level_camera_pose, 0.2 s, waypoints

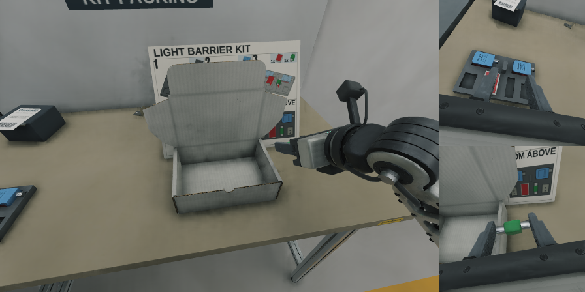R 162 269 306, -23 61 76, 95 -3 31, 55. L -524 276 136, -13 53 84, 99 0 14, 47. Base. Head 10 42. Camera 395, 0 67 74, 100 0 0
R540567327477561576595497531055 L369569284487553584599500514047 B500500500 E500500

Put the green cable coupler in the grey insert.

R528561325466561572589496545045
